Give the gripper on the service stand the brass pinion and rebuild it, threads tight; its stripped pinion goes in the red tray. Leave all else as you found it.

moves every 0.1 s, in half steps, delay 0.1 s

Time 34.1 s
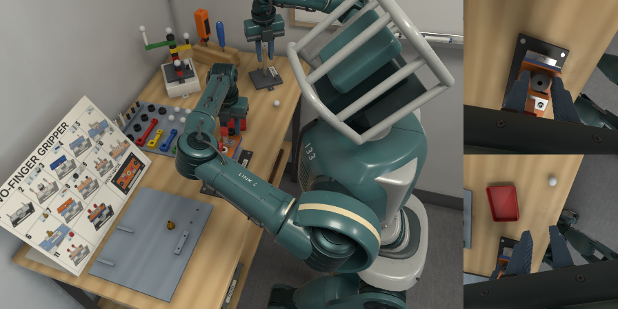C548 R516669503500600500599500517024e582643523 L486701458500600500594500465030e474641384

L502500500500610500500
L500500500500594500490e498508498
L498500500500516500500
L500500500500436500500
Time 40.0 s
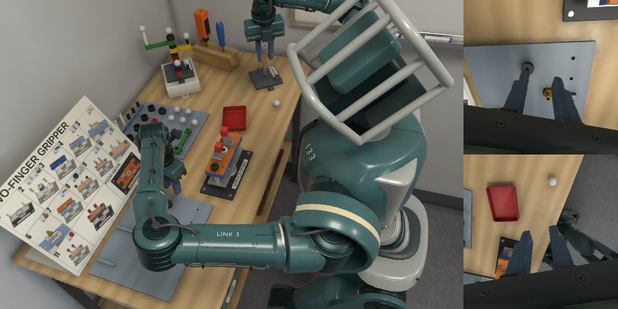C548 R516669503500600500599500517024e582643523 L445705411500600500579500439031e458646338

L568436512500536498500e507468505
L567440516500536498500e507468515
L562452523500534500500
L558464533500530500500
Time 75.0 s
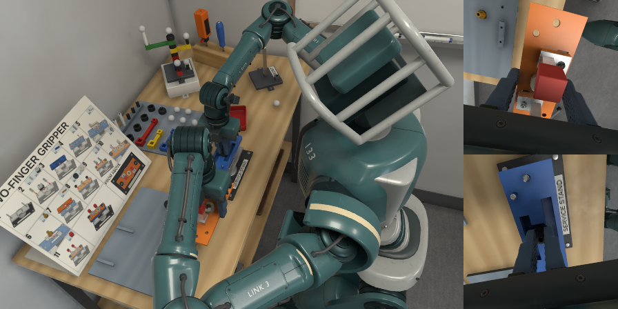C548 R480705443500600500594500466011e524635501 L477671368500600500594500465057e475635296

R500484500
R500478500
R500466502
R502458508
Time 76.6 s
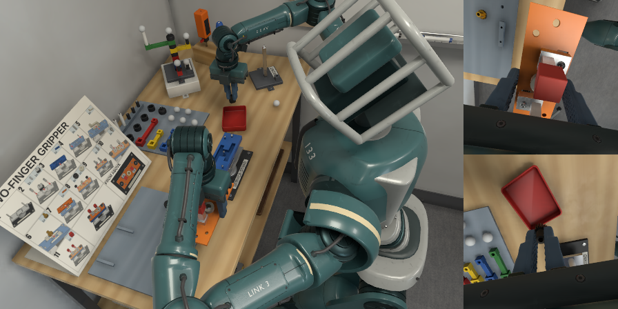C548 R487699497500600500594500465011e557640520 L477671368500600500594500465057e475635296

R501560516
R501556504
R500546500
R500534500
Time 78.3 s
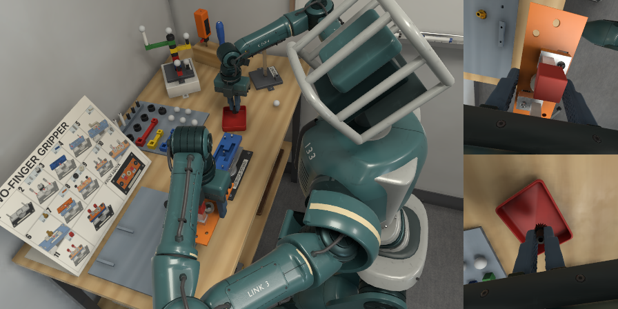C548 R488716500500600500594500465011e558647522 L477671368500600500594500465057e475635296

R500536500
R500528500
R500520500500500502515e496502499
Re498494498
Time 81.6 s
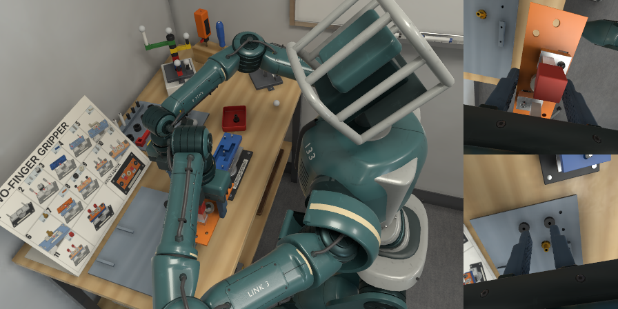C548 R449699413501600500594499465026e502637464 L477671368500600500594500465057e475635296

R473534442
R478532454
R481528459
R485520468
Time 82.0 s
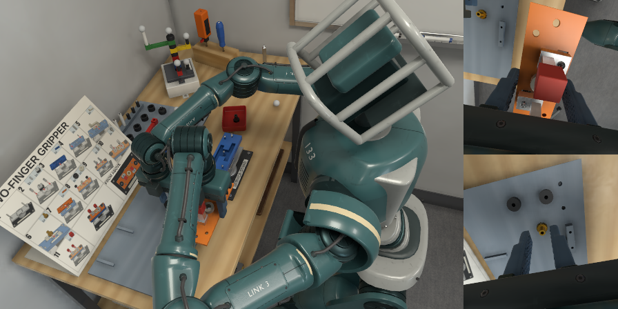C548 R443706400501600500594499465026e498644448 L477671368500600500594500465057e475635296

R489514476
R493508487
hold
hold
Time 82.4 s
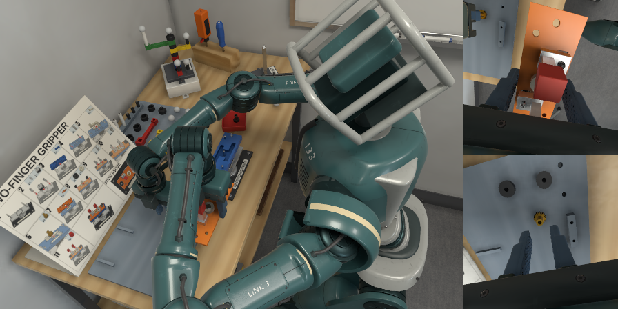C548 R440710394501600500594499465026e498648440 L477671368500600500594500465057e475635296

hold
R498514500
R498530500
R500538500
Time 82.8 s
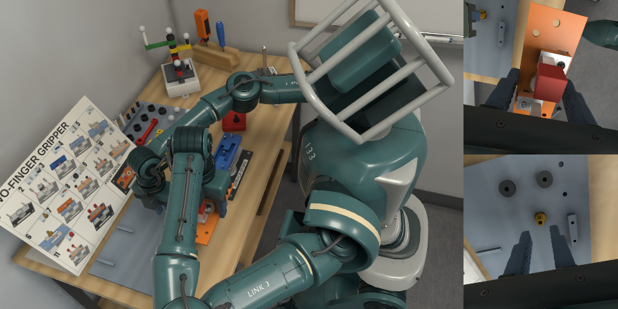C548 R440711394500600500594500465026e498649440 L477671368500600500594500465057e475635296

R500540500
R500538500
R500532500
R500524500
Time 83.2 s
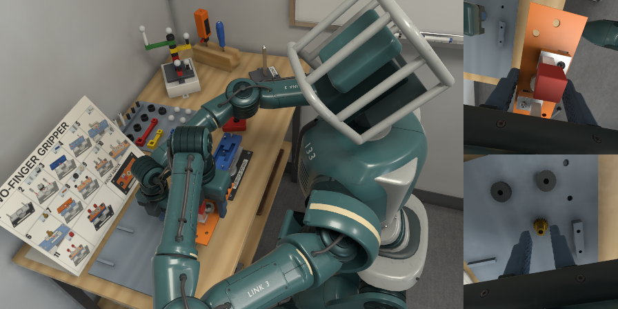C548 R440719394501600500594500465026e498653440 L477671368500600500594500465057e475635296

R500518500
R500510500
R500502500
hold
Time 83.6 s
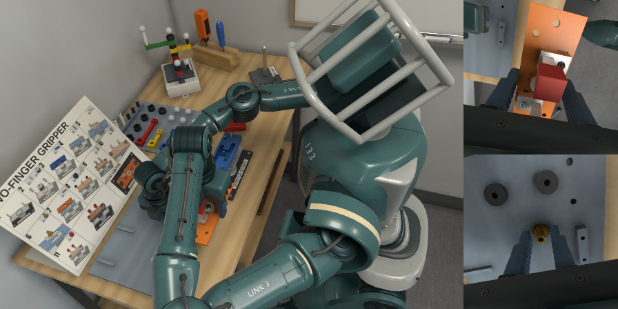C548 R440723394500600500594500465026e498656439 L477671368500600500594500465057e475635296

R500500500500500502481
R500500500
R500500502500500500500
R500500500
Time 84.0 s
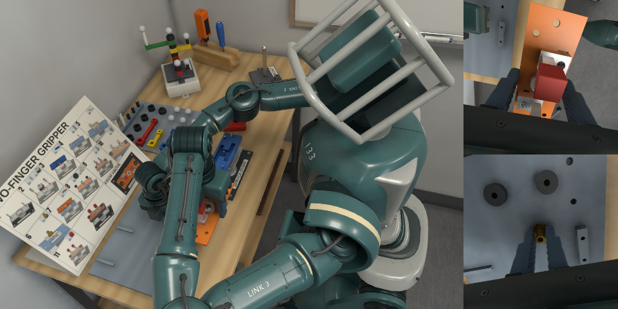C548 R440723394500600500594501465011e498656440 L477671368500600500594500465057e475635296

hold
hold
hold
R500500500500500500504
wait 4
R500480500
R502460502
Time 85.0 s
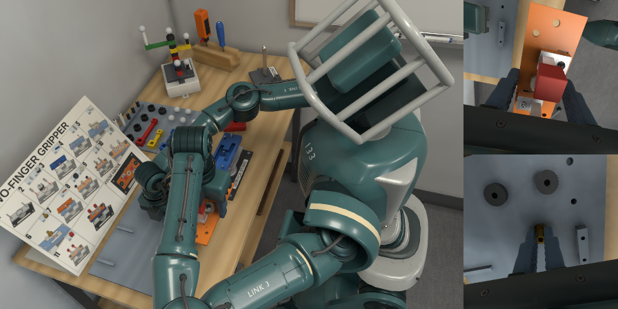C548 R440723394500600500594500465011e498656439 L477671368500600500594500465057e475635296

R514444509
R528438515
R547436529e508436566
R566440539
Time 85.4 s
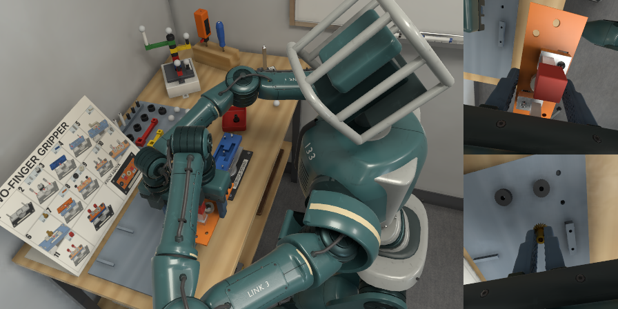C548 R444711396499600500594501465011e498648445 L477671368500600500594500465057e475635296

R575446545
R578448547
R575454553
R571462563
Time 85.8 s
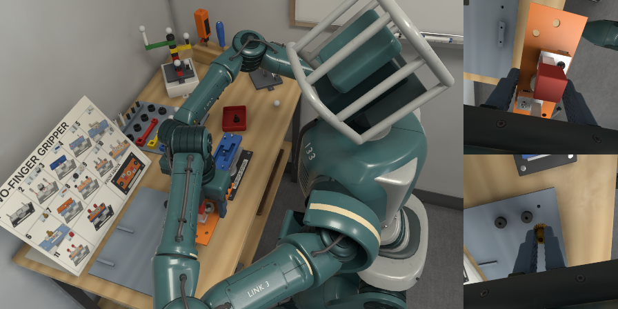C548 R460699406499600500594501465011e503634464 L477671368500600500594500465057e475635296

R560474577
R547486586
R537496586
R530500582e547496568
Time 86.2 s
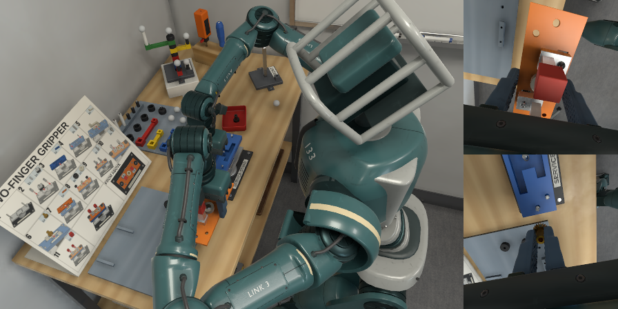C548 R473694423499600500594501465011e512629483 L477671368500600500594500465057e475635296

R526502572
R522504563
R517508552
R515512540
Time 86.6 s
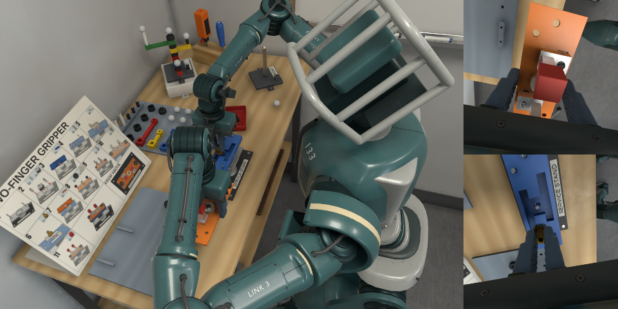C548 R478694438499600500594501465011e522629496 L477671368500600500594500465057e475635296

R509518525
R504520511
R500514502
hold
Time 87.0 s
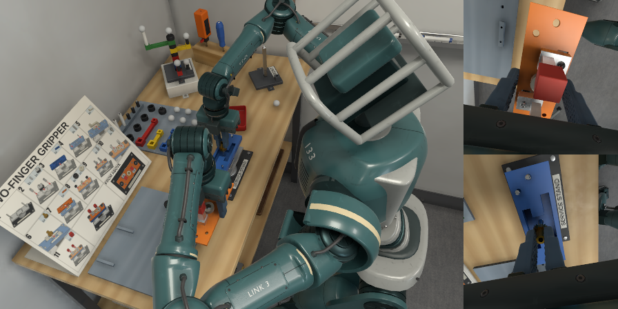C548 R480698443500600500594500465011e525631500 L477671368500600500594500465057e475635296

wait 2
R500500500
R500504500
R500508500
R500508500
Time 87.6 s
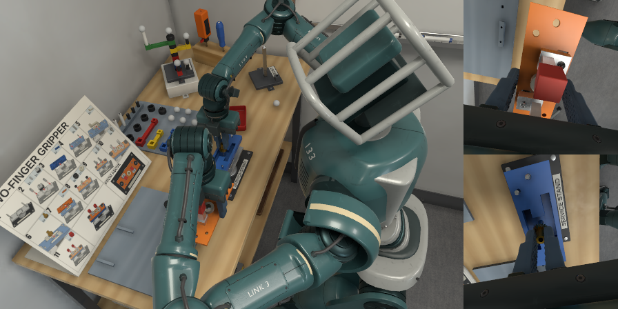C548 R480699443500600500594500465011e525632500 L477671368500600500594500465057e475635296

R500508500
R500508500
R500510500
R502510500
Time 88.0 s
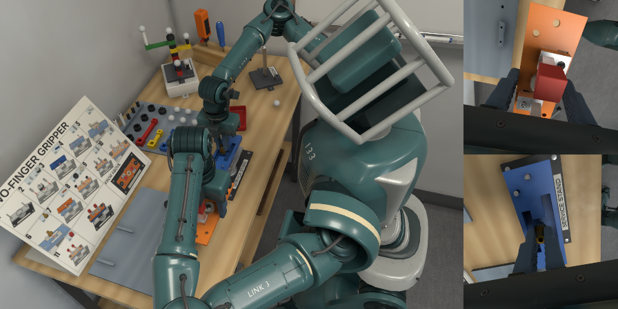C548 R480701443500600500594500465011e525632500 L477671368500600500594500465057e475635296

R500510500
R500508500
R500508500
R500508500
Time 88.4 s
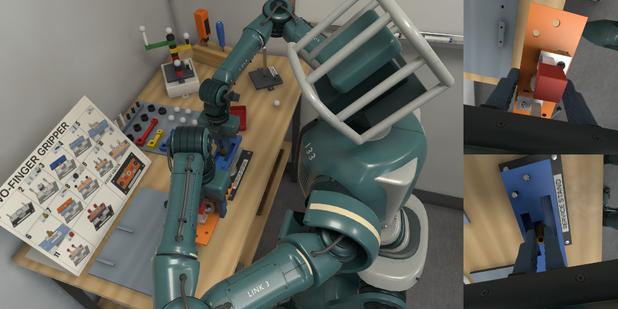C548 R480703443500600500594500465011e524633501 L477671368500600500594500465057e475635296

R500508500
R500506500
R500506500
R500506500
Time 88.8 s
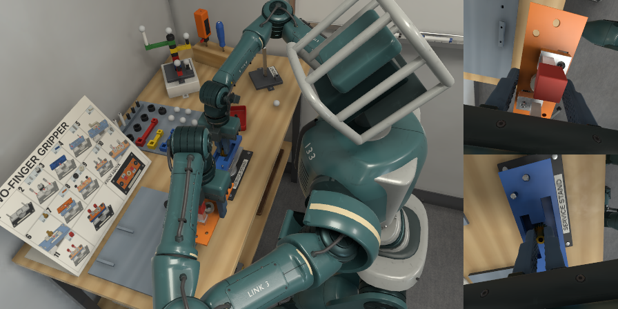C548 R480704443500600500594500465011e524634501 L477671368500600500594500465057e475635296

hold
hold
R500502500500500500510
R500502500500500500507
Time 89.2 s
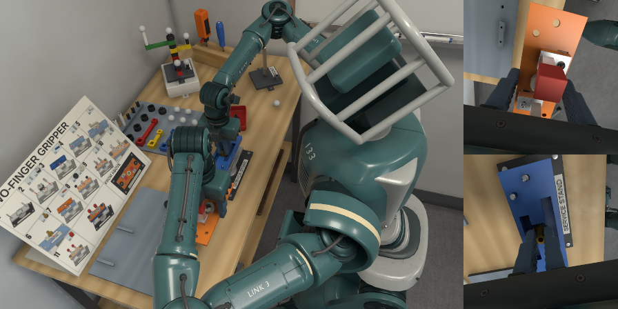C548 R480705443500600500594500465011e524635501 L477671368500600500594500465057e475635296

hold
hold
R500496500
R500484500
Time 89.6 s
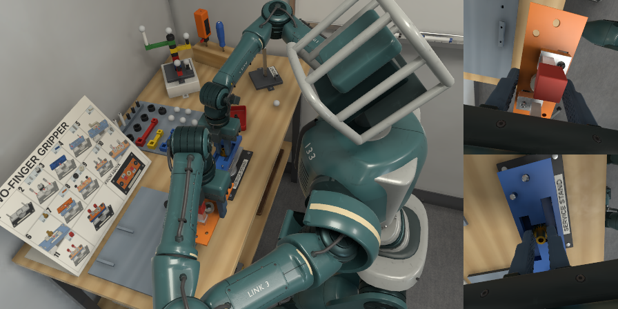C548 R480705443500600500594500465018e524635501 L477671368500600500594500465057e475635296

R500470500 L500498502
R502452500e509472496 L501498514
R503438503 L500500531
R506424511 L502500549
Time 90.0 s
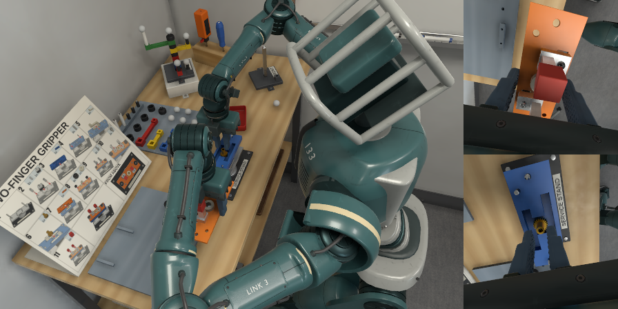C548 R480697443500600500594500465018e525631500 L477670370500600500594500465057e474634297

R511414522 L503500563
R521418541 L502498577
R533428556 L503498591e474472587
R540444571 L505500599e479472592
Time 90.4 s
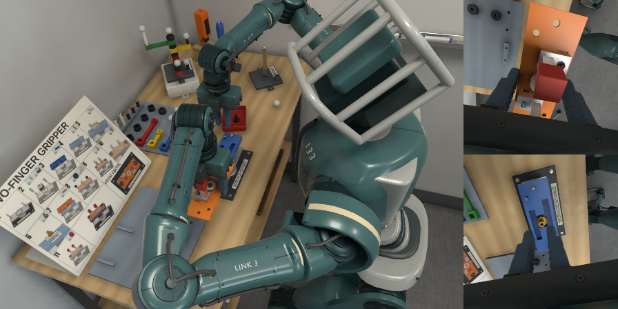C548 R484679449499600500594501465018e532625503 L478671385500600499594500465057e468631310

R545458578 L503500600e484478596
R549472584 L503502600e488486597
R549484586 L503506600e494492595
R550490590 L504526593e497502589
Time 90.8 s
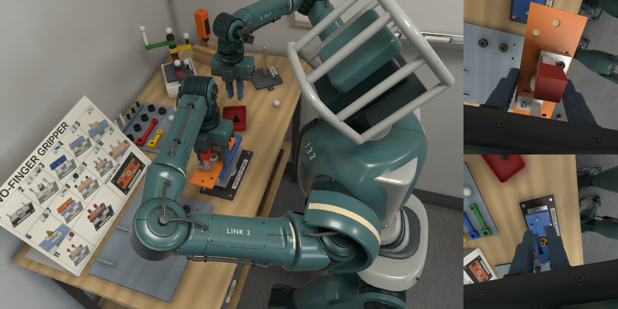C548 R494671467499600500594501465018e549626513 L478671407500600499594500465057e465626332

R550494590 L502546585e497514580
R549496584 L501556580e498522576
R546496580 L502558575e501526571
R542496573 L503554569e504526565
